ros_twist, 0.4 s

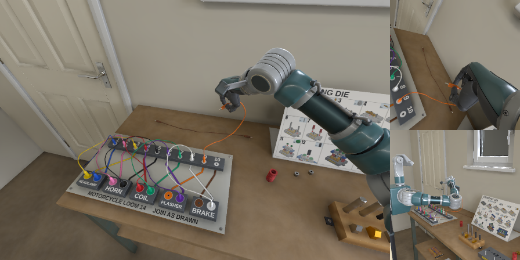R 605 30 1099, 17 5 -98, 79 59 17, 0, tips 17 35 106, 19 54 109, 7 45 63, -10 42 56, -22 42 51. Base. Camera 134 17 1431, 70 18 -69, 24 -97 0

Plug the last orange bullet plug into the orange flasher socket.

twist: {linear: {x: -0.078, y: 0.049, z: 0.092}, angular: {x: -0.20, y: -0.39, z: 0.57}}
gripper: {position: 0.000}
thumb: {thumb_x: 0.000, thumb_y: 0.000, thumb_z: 0.000}
index: {index_x: 0.000, index_y: 0.000, index_z: 0.000}
middle: {middle_x: 0.000, middle_y: 0.000, middle_z: 0.000}
ring: {ring_x: 0.000, ring_y: 0.000, ring_z: 0.000}
little: {little_x: 0.000, little_y: 0.000, little_z: 0.000}
cmd_vel: {linear: {x: 0.000, y: 0.000}, angular: {z: 0.000}}
